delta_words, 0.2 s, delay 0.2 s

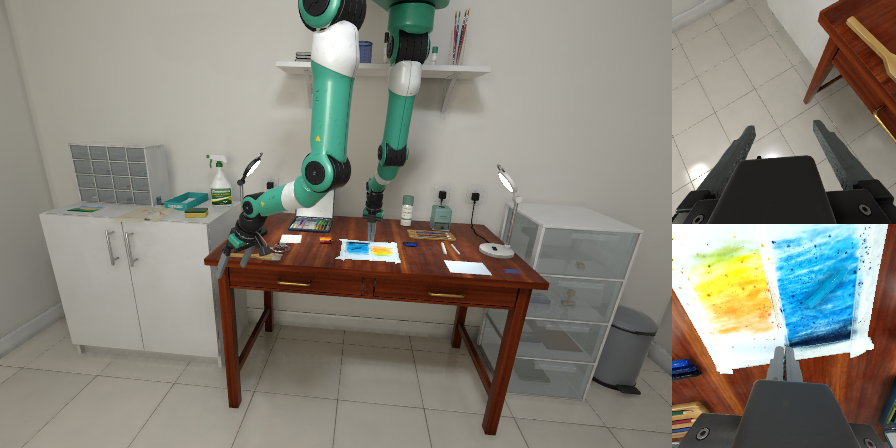R 170 490 1316, 1 98 18, -94 -5 34, 1. L -293 434 869, -41 88 25, 53 0 85, 80. Base. Camera 517, 1 31 95, 100 -4 0

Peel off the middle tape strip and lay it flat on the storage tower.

R left 1 up 6 near 1 tipaway 2 cw 32 tipleft 6 close 1 B500500500
